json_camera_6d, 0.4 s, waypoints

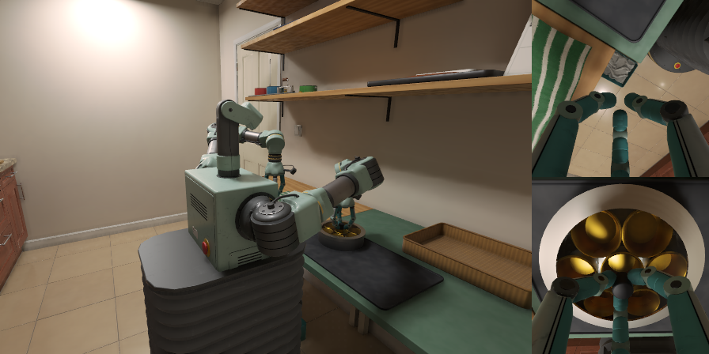R 317 204 1160, -2 98 22, -1 22 -98, 17, tips 0 -14 146, 16 9 146, -15 9 146. L 38 76 1231, 0 97 23, 2 23 -97, 12, tips 0 14 147, 12 -7 147, -12 -7 147. Base. Camera 546, 1 -97 -24
{"right": {"position": [0.317, 0.204, 1.160], "rotation": [1.000, 0.017, -0.006, -0.010, 0.219, -0.976], "gripper": 0.017, "thumb": [0.000, -0.014, 0.146], "index": [0.016, 0.009, 0.146], "middle": [-0.015, 0.009, 0.146]}, "left": {"position": [0.038, 0.076, 1.231], "rotation": [1.000, -0.001, 0.022, 0.021, 0.234, -0.972], "gripper": 0.012, "thumb": [0.000, 0.014, 0.147], "index": [0.012, -0.007, 0.147], "middle": [-0.012, -0.007, 0.147]}, "base": [0.000, 0.000, 0.000]}

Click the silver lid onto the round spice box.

{"right": {"position": [0.316, 0.200, 1.159], "rotation": [1.000, 0.019, -0.005, -0.009, 0.214, -0.977], "gripper": 0.002, "thumb": [0.000, 0.003, 0.136], "index": [-0.007, -0.004, 0.132], "middle": [0.008, -0.004, 0.131]}, "left": {"position": [0.039, 0.076, 1.231], "rotation": [1.000, -0.001, 0.022, 0.021, 0.234, -0.972], "gripper": 0.012, "thumb": [0.000, 0.014, 0.147], "index": [0.012, -0.007, 0.147], "middle": [-0.012, -0.007, 0.147]}, "base": [0.000, 0.000, 0.000]}
